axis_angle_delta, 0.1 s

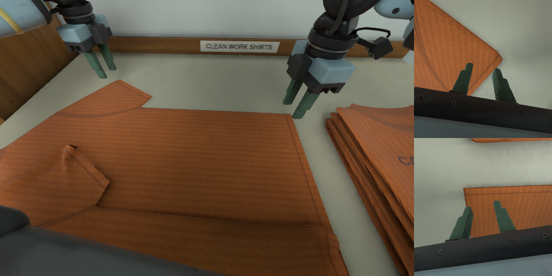R 563 -122 882, -2 2 -100, -95 -33 2, 39. L 622 391 881, -2 -2 -100, 100 -2 -2, 37. Base. Head 12 52. Camera 238 15 1133, 61 12 -78, 20 -98 0

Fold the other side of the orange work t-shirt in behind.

right position: 1.0 -0.1 -0.3; rotation: -0.24 -0.24 -0.94 5.3
left position: 1.4 0.0 -0.2; rotation: 0.23 -0.15 0.96 5.2
base: 0.0 0.0 0.0
head: 0.1 0.0
